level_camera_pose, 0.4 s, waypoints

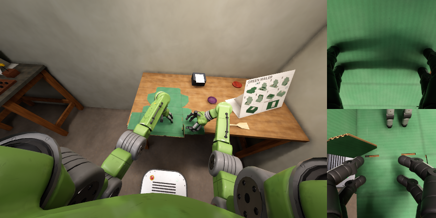R 185 713 359, -60 80 5, 10 1 99, 53, tips 19 -35 146, 18 34 146, -18 35 147, -18 -36 146. L -7 750 417, 0 100 1, -100 0 9, 126, tips 18 74 146, 18 -75 146, -18 -74 146, -18 74 146. Base. Camera 764, 0 82 57, 100 0 0
R546678340440580505510501599053t500500500i500500500m500500500r500500500 L498688354500600501400500509126t500500500i500500500m500500500r500500500 B500500500

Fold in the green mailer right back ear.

R558670343437577512510494599056t500499500i500501500m500501500 L498692353500600500400500510118t498491504i500510504m500504502r500495502
